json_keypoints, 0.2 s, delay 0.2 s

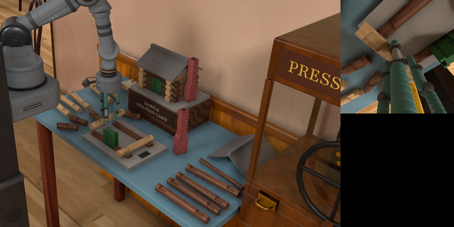R 400 -26 73, 0 1 -100, 6 -100 -1, 39. Base. Camera -585 -1221 997, 65 57 -50, 69 -73 7
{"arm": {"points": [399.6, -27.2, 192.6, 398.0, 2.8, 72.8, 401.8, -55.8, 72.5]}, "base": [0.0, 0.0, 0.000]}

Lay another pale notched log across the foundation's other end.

{"arm": {"points": [391.9, -43.3, 184.8, 391.8, -19.0, 64.8, 391.4, -67.9, 64.9]}, "base": [0.0, 0.1, 0.000]}
